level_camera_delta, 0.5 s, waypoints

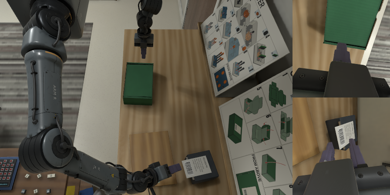R 129 921 198, 75 56 35, 56 -82 12, 36. L -2 882 783, -1 99 -17, -100 0 4, 0. Base. Camera 1831, 1 86 51, 100 -1 0

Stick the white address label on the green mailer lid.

R500508500 L500508500 B500500500
